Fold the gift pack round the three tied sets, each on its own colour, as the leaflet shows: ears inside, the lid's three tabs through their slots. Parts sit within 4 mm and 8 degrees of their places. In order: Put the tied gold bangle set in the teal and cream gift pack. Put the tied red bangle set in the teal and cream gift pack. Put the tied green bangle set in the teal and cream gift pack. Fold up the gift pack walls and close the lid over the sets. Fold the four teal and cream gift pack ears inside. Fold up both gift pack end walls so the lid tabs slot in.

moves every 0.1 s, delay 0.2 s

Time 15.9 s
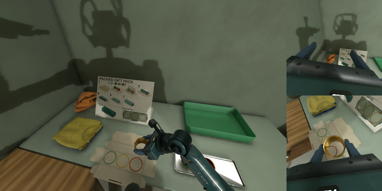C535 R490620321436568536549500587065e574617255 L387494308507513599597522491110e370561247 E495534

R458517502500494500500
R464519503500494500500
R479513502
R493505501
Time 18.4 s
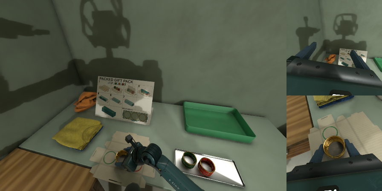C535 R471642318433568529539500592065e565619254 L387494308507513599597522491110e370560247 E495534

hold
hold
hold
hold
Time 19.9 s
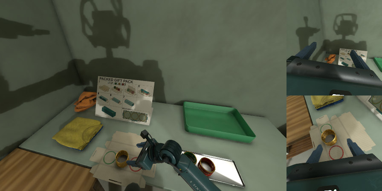C535 R493631316435568534546500589080e581616247 L387494308507513599597522491110e370561247 E495534

R550498500500506500500e536485479
R550499499500506500500e535482477
R550499498500506500500e535479477
R550498497500505499500e535475477
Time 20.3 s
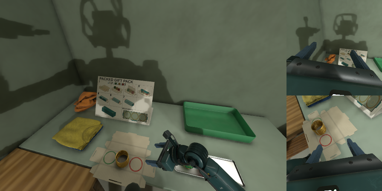C535 R513630316438568539553500584080e594612241 L387494308507513599597522490110e370561247 E495534

R550498496500505499500
R549498495500506500500
R549499493500506500500
R549499492500506500500
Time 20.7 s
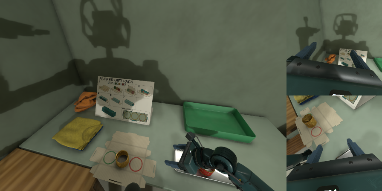C535 R538630314442568545561500579080e612597227 L387494308507513599597522491110e370561247 E495534

R548499491500506500500
R548499490500506500500
R549499489500506500500
R549499488500506499500e497482466
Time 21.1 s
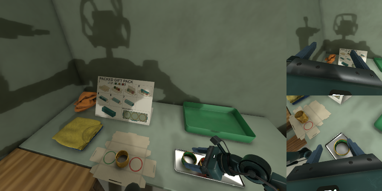C535 R559629310446568550568501573080e621582215 L387494308507513599597522491110e370561247 E495534

R549499487500506499500e483500462
R538500489500505500500e479510470
R518500494e487509485
R504501499
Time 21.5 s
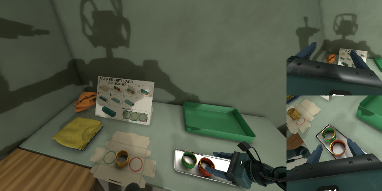C535 R579628305451568554574500567080e616579201 L387494308507513599597522491110e370561247 E495534

hold
hold
hold
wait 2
R499500500
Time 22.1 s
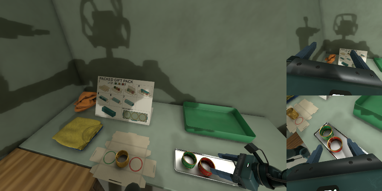C535 R580628304451568554575500567080e615580200 L387494308507513599597522491110e370560247 E495534

hold
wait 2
R497512503
R493524506
R492527508
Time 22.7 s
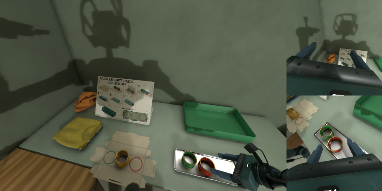C535 R580629304451568554575500567080e615581201 L387494308507513599597522491110e370560247 E495534

R493525508
R494521506
R496516505500501499500
R498509503
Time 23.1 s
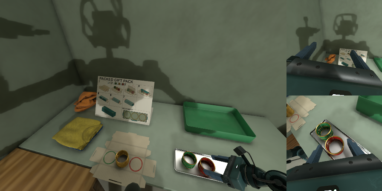C535 R576640308451568554574500567080e614586206 L387494308507513599597522491110e370560247 E495534

hold
hold
hold
hold
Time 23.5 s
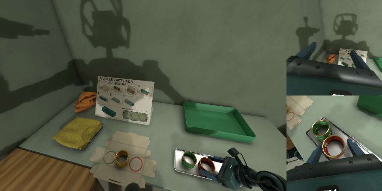C535 R575643309452569555575500566080e614587207 L387494308507513599597522491110e370560247 E495534

hold
hold
R501499500
hold
R500500500
hold
R500500500500500500482
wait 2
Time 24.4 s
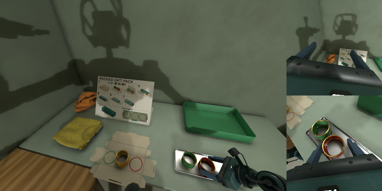C535 R575643309452569555575500566080e614587207 L387494308507513599597522491110e370560247 E495534

hold
hold
hold
R500485500500500500497
R499470500
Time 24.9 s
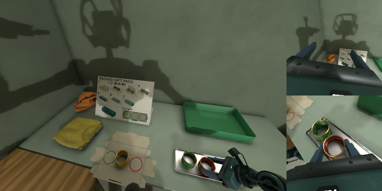C535 R575643309452569555575500566064e614587207 L387494308507513599597522491110e370560247 E495534

R498463500
R495465500500499500500
R481473501500497500500
R466484502500495500500
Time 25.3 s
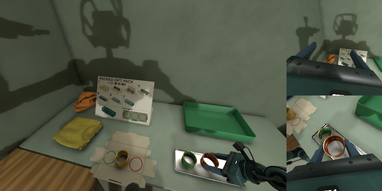C535 R575629309452569555575500566064e617583206 L387494308507513599597522491110e370560247 E495534

R456494502500493501500
R452500502500493501500
R450502502500493500500
R450502502500492500500
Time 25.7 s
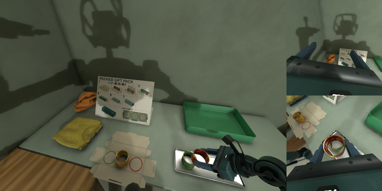C535 R557625310447568550568500573064e618586214 L387494308507513599597522491110e370560247 E495534

R450502503500492500500
R450502503500493501500e475532526
R450502502500493501500e470533524
R450503502500492500500
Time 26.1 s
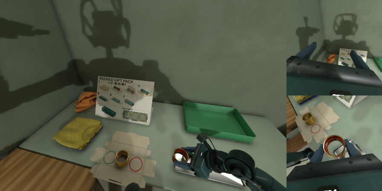C535 R535626311442569544560500580064e611599226 L387494308507513599597522491110e370560247 E495534

R450503503500492500500
R450502503500493501500
R450503502500493501500
R450503502500493500500
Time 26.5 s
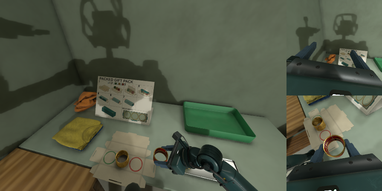C535 R513627313437568537550500586064e597610238 L387494308507513599597522491110e370560247 E495534

R451502503500493500500
R454502503500493500500
R472501501500495500500
R491500500
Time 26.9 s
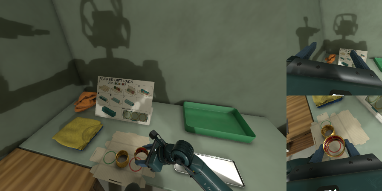C535 R491628314434569530541500591064e581616249 L387494308507513599597522491110e370560247 E495534

hold
R500499500
R500501500
R501511500
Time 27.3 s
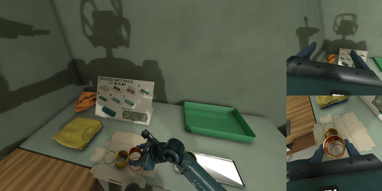C535 R489628314433569529539500592064e579617251 L387494308507513599597522491110e370560247 E495534

R502523500e501501488
R501528500e501502487
R501526499
R501520499
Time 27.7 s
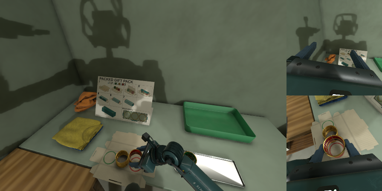C535 R489637314433569529539500592064e579617247 L387494308507513599597522491110e370561247 E495534

R501513500
R500506500
R500502500
hold
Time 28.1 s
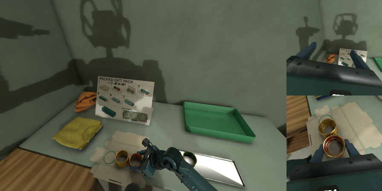C535 R489643314433569529539500592064e580617245 L387494308507513599597522491110e370561247 E495534

hold
R500500500500500500515
hold
hold
hold
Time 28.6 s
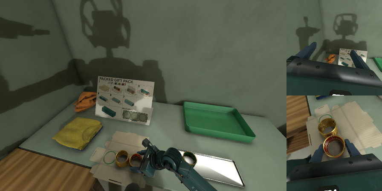C535 R489643314433569529539500592076e580617245 L387494308507513599597522491110e370561247 E495534

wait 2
R501497500
R505487498
R510476497
R519475497500501500500
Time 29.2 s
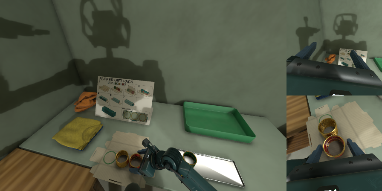C535 R489643314433569529539500592079e580617246 L387494308507513599597522491110e370561247 E495534

R528479497500502500500
R538487498500504500500
R545493500499505499500
R548496501499505499500
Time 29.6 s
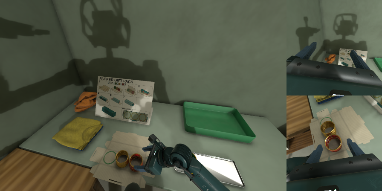C535 R498633312434569530541500591079e587615245 L387494308507513599597522491110e370561247 E495534

R548497500500505499500e534479481
R548498500500505499500e532477480
R547498500499504499500e532473481
R547497501499504500500e531470482
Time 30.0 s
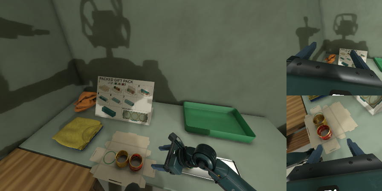C535 R521630312437570535549500587079e606604235 L387494308507513599597522490110e370561247 E495534

R548497501500505499500
R548498501500505499500
R547497501500505499500
R548498501499505499500
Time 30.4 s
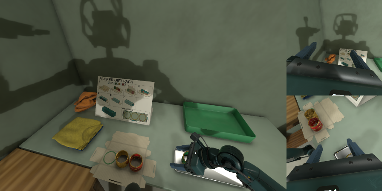C535 R542629312441570539555500584079e618590227 L387494308507513599597522491110e370561247 E495534

R545498501499505499500
R528498501
hold
hold
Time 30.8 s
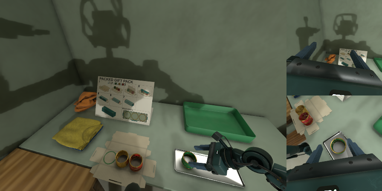C535 R562628312444571542561500579079e624580221 L387494308507513599597522491110e370561247 E495534

hold
hold
hold
R496513503
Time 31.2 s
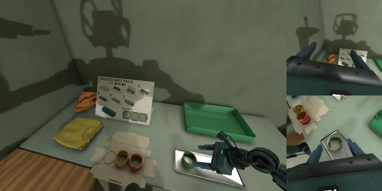C535 R562628313444571542561500579079e624580221 L387494308507513599597522491110e370561247 E495534

R492525506
R491528507500500499500
R491525506
R492521505
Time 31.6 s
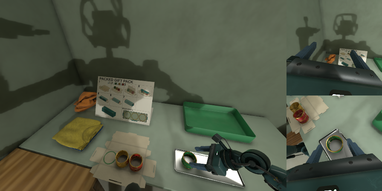C535 R559637315445572542560500580079e621585224 L387494308507513599597522491110e370561247 E495534

R494516504
R497509502
hold
hold
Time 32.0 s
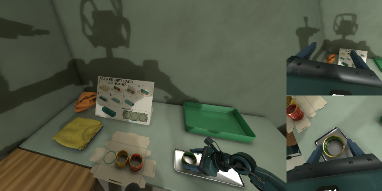C535 R557644316445572542560500580079e618590226 L387494308507513599597522491110e370561247 E495534

hold
R500500500500500500483
hold
hold
hold
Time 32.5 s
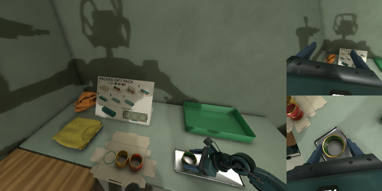C535 R557644316445572542560500580068e618590226 L387494308507513599597522491110e370561247 E495534

R500500500500500500497
hold
R500500500500500500497
R500500500500500500497
R500500500500500500497
R500500500500500500497
R500500500500500500497
R500500500500500500497
R500500500500500500497
R500500500500500500497
R500500500500500500497
R500500500500500500497
R500500500500500500497
R500497500500500500497
R500483500500500500497
R498468500500500500497
R485465500500499500500
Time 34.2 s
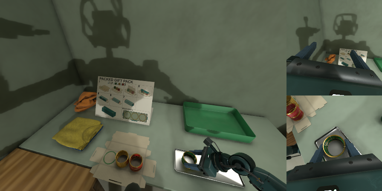C535 R557642316445572542560500580064e619589226 L387494308507513599597522491110e370561247 E495534

R472470501500497500500
R460480502500496500500e487520521
R452489502500496500500
R449493503500497501497
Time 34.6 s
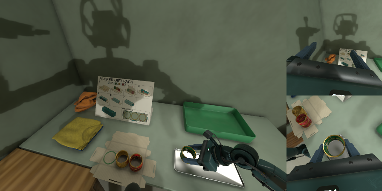C535 R549629317444572541558499581064e618591232 L387494308507513599597522491110e370561247 E495534

R449494503500497501497
R449495502500496500497
R449495502500496500500
R449495503500496501500
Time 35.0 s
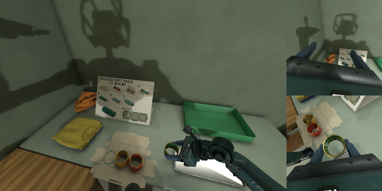C535 R526626318442572537554500584064e605604244 L387494308507513599597522491110e370561247 E495534

R449495503500496501500
R449494502500496500500
R449494502500496500500e455513524
R449495503500496500497
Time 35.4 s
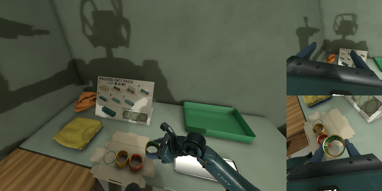C535 R504623319439572534549500587064e588612256 L387494308507513599597522491110e370561247 E495534

R450496503500496500497
R451498503500496500497
R451502502500496501500
R453507502500497501500
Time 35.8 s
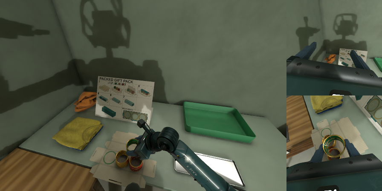C535 R481621320438572530543500590064e569615265 L387494308507513599597522491110e370560247 E495534

R456512502500497501497e466499506
R460517502500497501497e469499503
R465520501500497500497e475498502
R480513501e486498501
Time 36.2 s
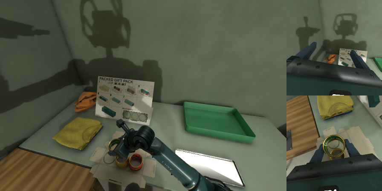C535 R463624321436572527539500592064e558614269 L387494308507513599597522491110e370560247 E495534

R494505501
hold
R501500500
R501502500
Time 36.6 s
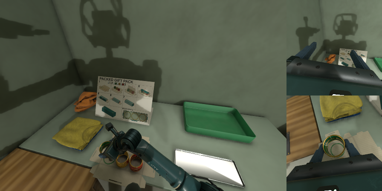C535 R453630322436572525536500593064e550613269 L387494308507513599597522491110e370561247 E495534

R501511500
R501522500
R501526500500500500497
R502525500500500500497
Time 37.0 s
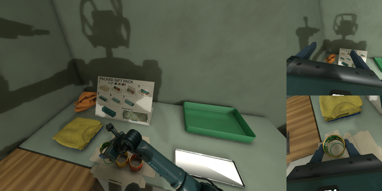C535 R454633322436572525536500593064e551614268 L387494308507513599597522491110e370561247 E495534

R501520500500500500497
R501513500
R500506500
hold
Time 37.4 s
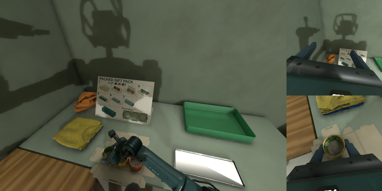C535 R454643322436572525536500593064e552615266 L387494308507513599597522491110e370561247 E495534

hold
R500500500500500500514 L514517508497504504460
L527535516493507507460
L532542520491508508460
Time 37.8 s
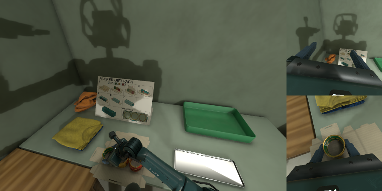C535 R454643322436572525536500593065e552615266 L387495309507513599597522490110e370562248 E495534

R501498500 L532541519491509508460
R503488499 L533541518492509508460
R505476498 L533541518492509509460
R505466498 L532541518492509509460e506513503
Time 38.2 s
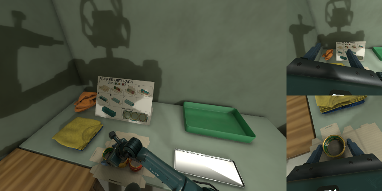C535 R455643322436572525536500593078e553615267 L401513317517527595591531474075e373570250 E495534

R504464498 L529538516492508508460e506510505
R503477499 L518524510495505504460
R501492500 L506508503498502501460
L500501500499501500465
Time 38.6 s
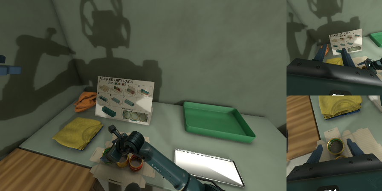C535 R456630321436572525536500593078e553614269 L413528323524539589584538461043e375574251 E495534

hold
hold
hold
R501499501500499499460 L503502501500500501500
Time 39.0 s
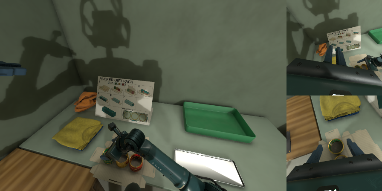C535 R457628321436572525536500593078e553614269 L414530324525541588583538458003e376574251 E495534

R507492506499498495460 L516515507497503504500
R516487513497498490460e496490520 L530530514494507507500
R521491518497498487460 L537538517492509508500
R523499519497497487460 L537539517492509508500
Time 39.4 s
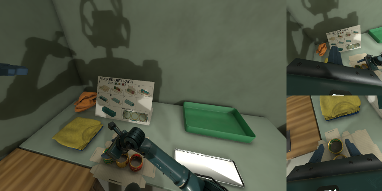C535 R458627322438574524535499594064e553613272 L417533325526543587581539456000e376574252 E495534

R525505521497497487460 L537538516492509508500
R527510522496497487463 L538538516492509508500e516507525
R528513523496497487500 L537539515492509509500e519509526
R528514523497497487500 L537540512491509509500
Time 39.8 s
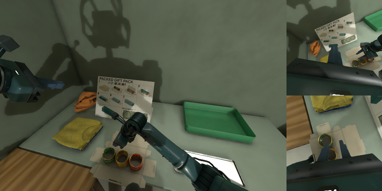C535 R469626331454587517531497595024e554605284 L435552333531558575567543440000e381576261 E495534

R527514522497498487500 L536541508491509509500
R527514522497498487500 L535542505491510509500
R528514523497497487500 L533544500491510509500
R528514523497497486500 L532545496491510510500
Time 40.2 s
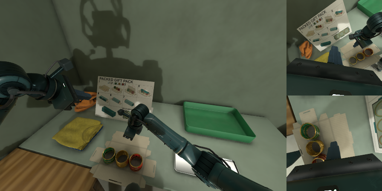C535 R480631340469594512527497596000e555601289 L449567337532570564554542427000e387578269 E495534

R527514522497497487500 L531545490490510510500
R526515522497497487500e497481515 L529545486490510510500
R525516521498498488500 L526545481490511510500
R522515519498498489500 L524545476490511510500e517514503
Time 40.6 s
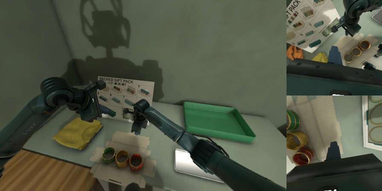C535 R493638351491599505521497598000e554591297 L465589334529584547534537413000e397584276 E495534

R513509511499498493500 L520544472491510509500e515515499
R505503503 L518542468491509509500e513514498
L516540465491509509500e511513497
L514539463491509509500e510511496
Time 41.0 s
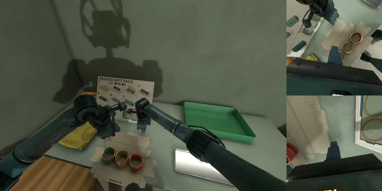C535 R501643357504600503518497598000e551587300 L474608323522593530515528405000e403590276 E495534

L512539461491509509500e505504499
L510538460492509508500e505504499
L509536460492509508500e508508498
L510536459491509508500e510506502
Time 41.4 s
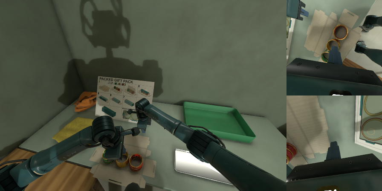C535 R501643357504600503518496598000e551588300 L480625307512598516499516401000e406593275 E495534

L510536459491508508500e512506502
L509534463492508508500e514507502
L505521476e509504502
Le502500502
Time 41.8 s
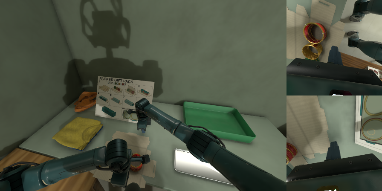C535 R501643357504600503518496598000e551587300 L484641289501600502484502401000e411596275 E495534

L500500500500500500500
L500500500
R500501500 L500501499499501500500
R501507499 L502508497498501501500
